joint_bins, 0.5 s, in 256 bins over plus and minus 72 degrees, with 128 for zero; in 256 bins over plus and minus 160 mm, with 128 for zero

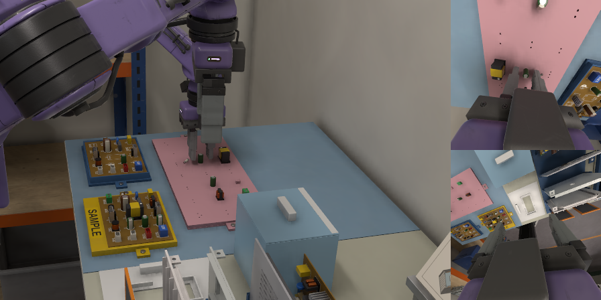R joints 154 54 49 114 90 112 -153, 413 -240 1115, 0 0 -100, -28 -96 0, 94. L joints 115 23 36 84 -39 -63 -41, 562 195 835, 0 0 -100, -100 10 0, 30. Torso joints 722. Base. Camera 106 -1045 1484, 35 83 -44, 93 -36 4

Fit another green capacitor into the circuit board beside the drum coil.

128 128 128 128 128 128 128 255 130 128 128 129 129 126 128 21 128 128 128 128
